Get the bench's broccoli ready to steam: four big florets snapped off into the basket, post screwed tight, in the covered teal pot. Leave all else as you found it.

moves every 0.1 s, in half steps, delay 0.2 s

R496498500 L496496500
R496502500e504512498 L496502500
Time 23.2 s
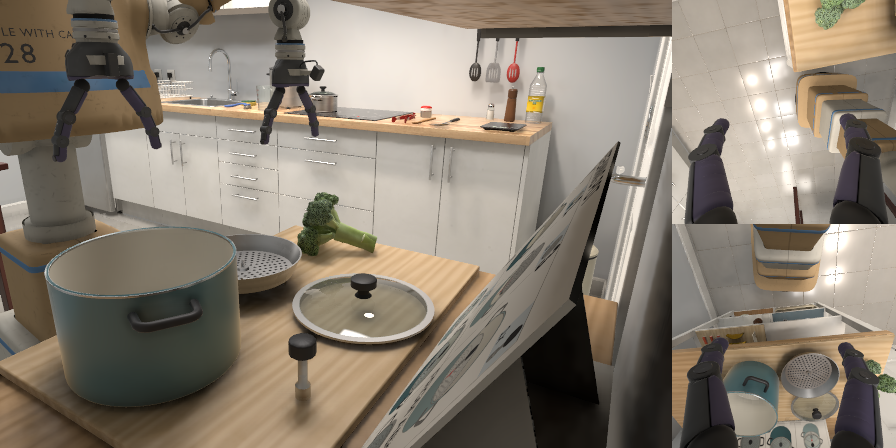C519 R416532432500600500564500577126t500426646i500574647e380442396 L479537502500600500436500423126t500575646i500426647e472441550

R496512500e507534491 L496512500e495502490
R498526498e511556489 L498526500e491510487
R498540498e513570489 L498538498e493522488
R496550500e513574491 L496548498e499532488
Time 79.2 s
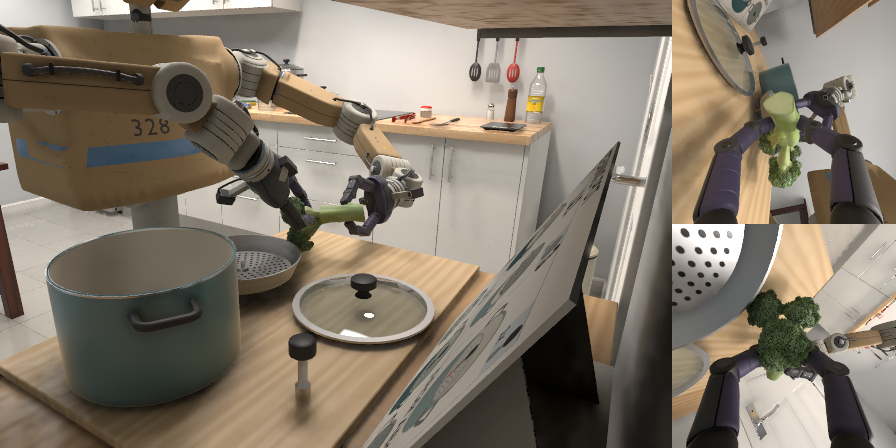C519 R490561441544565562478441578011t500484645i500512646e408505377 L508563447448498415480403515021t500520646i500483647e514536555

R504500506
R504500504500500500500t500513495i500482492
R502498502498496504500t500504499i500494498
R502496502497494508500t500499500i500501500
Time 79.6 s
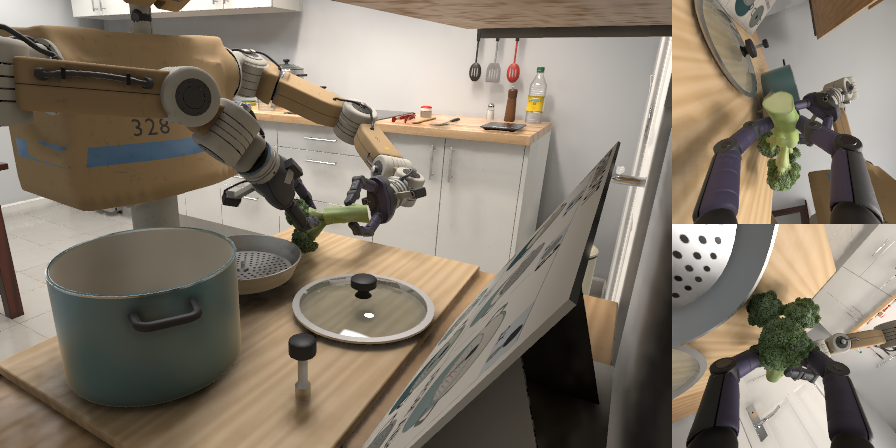C519 R492561443543565562478441578011t500485645i500512646e409506378 L509563448448498414480403514021t500519645i500482646e514536555

R502496504495490516500t500497500i500503500
R504496502494484525500t500495500i500505500
R504496502492482529500t500493500i500509500
R502496504490480531500t500496500i500507500
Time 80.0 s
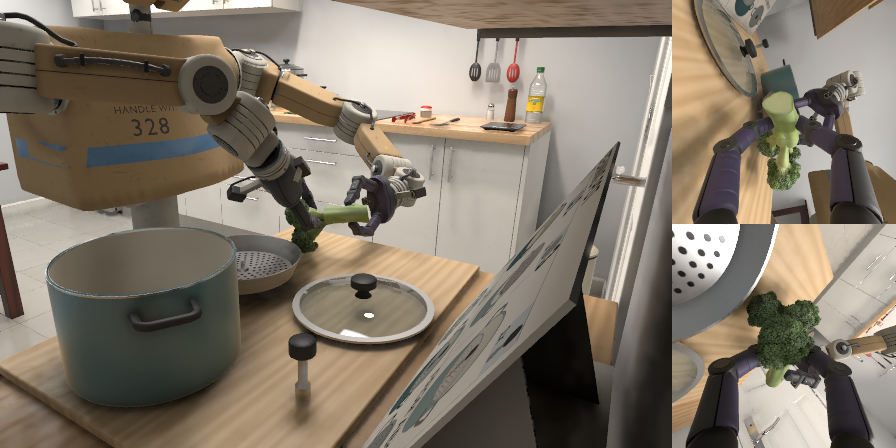C519 R492561443528573563479441578019t500480645i500516646e416501383 L509563448448498415480403514021t500519645i500482646e514536555

R500496504490480531500
R500494502492484527500i500502501
R500494502493488519500
R500494502495492512500
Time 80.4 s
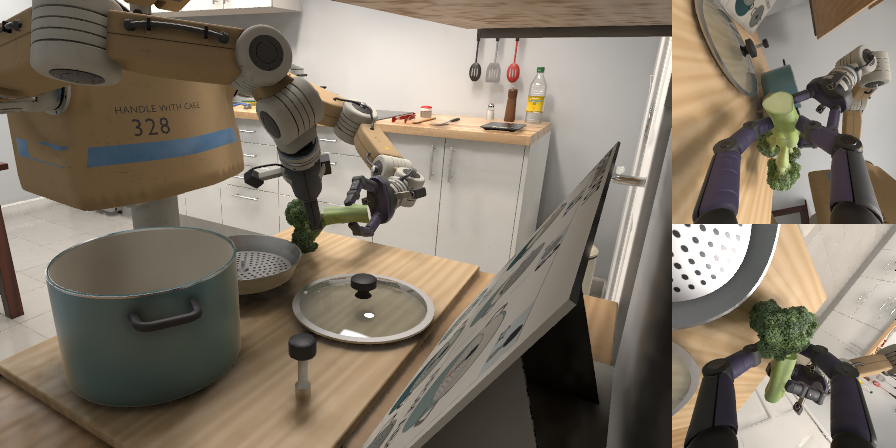C519 R493561443505579561481441579028t500477645i500522646e430493400 L509563448448498415480403514021t500519645i500482646e514536555

Rt500500501
hold
hold
hold
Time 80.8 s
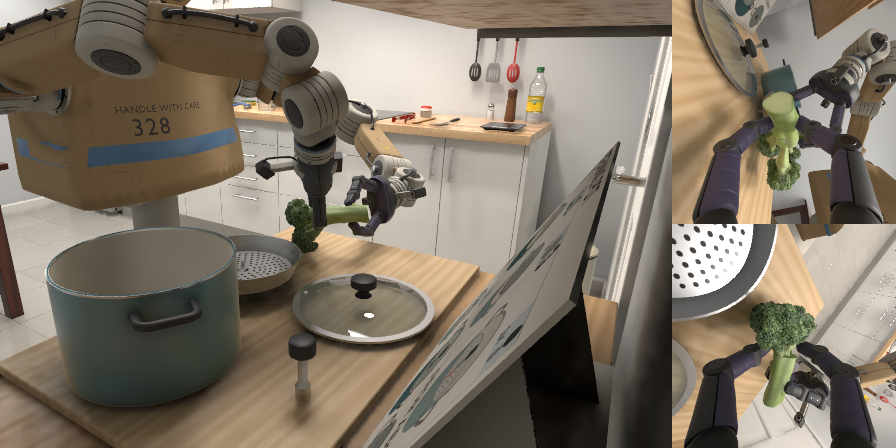C519 R493561443498581559482442579029t500477646i500522647e434492407 L509563448448498415480403514021t500519645i500482646e514536555

R494498500500496500500
R494496498500494500500
R494496496498492500500
R494498494498492502500
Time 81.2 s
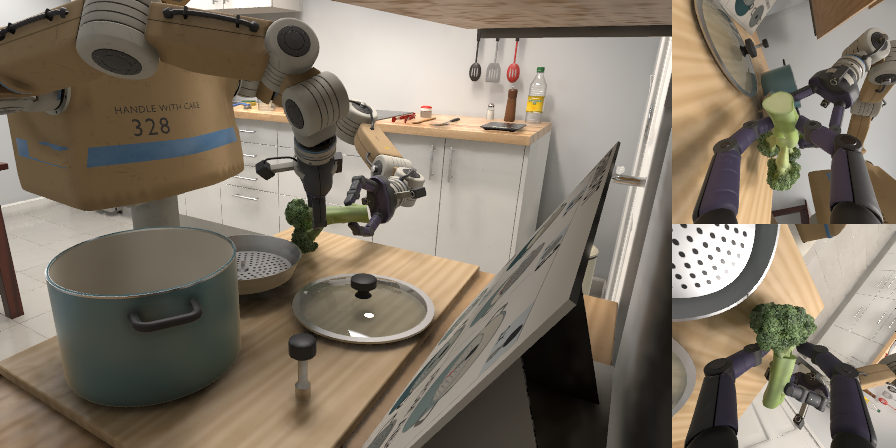C519 R493561443497581559480442579029t500477646i500522647e435492408 L509563448448498415480403514021t500519645i500482646e514536555

R494496496498492502500
R494496496498494500500
hold
R494498498500498500500
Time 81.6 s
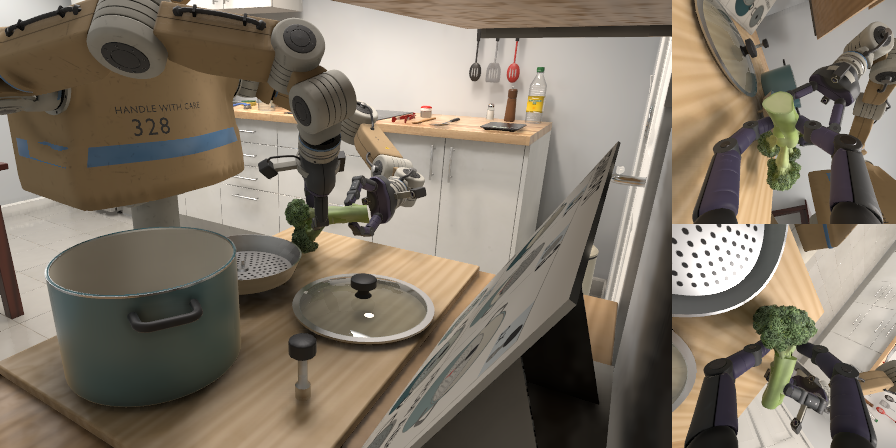C519 R493561442493582557476443578029t500477646i500522647e436491412 L509563448448498415480403514021t500519645i500482646e514536555

Rt500506500i500494500
hold
Rt500506500i500494500
Rt500506500i500494500
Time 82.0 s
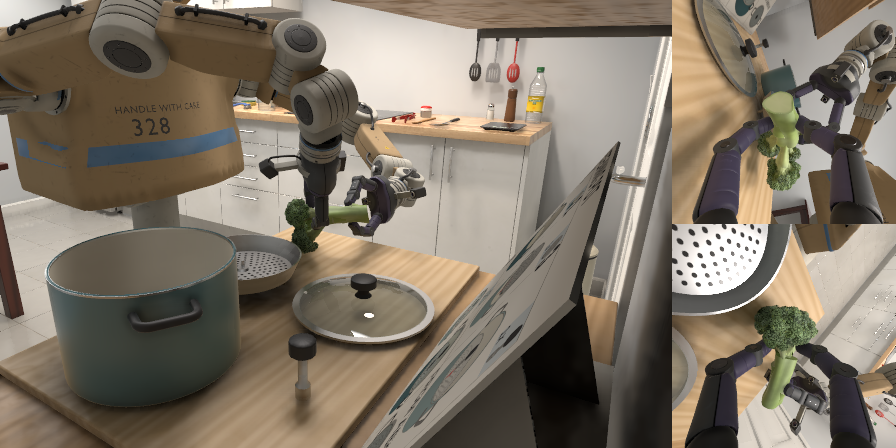C519 R492561441492582557475443578021t500481646i500519647e436492413 L509563448448498415480403514021t500519645i500482646e514536555

Rt500506500i500494500
Rt500503498i500496498
Rt500506497i500490496
Rt500509495i500485493
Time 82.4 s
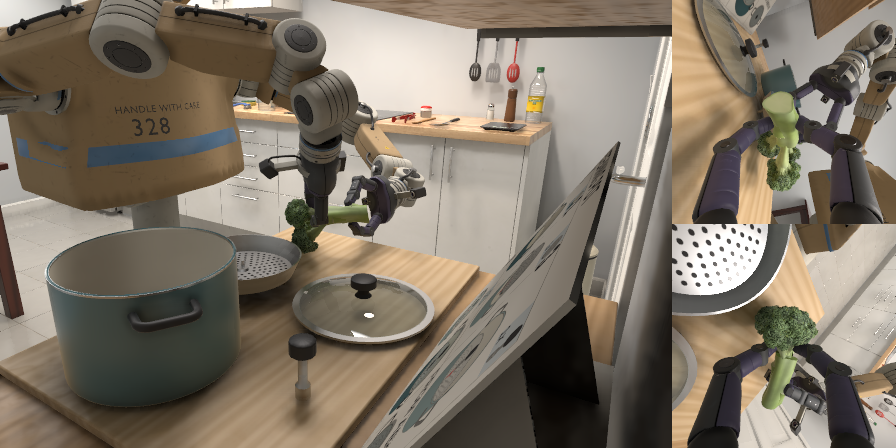C519 R492561441492582557475443578015t500485647i500517648e436492413 L509563448448498415480403514021t500519645i500482646e514536555

Rt500510496i500485494 Lt500470484i500543471
Rt500510496i500485494
hold
hold
hold
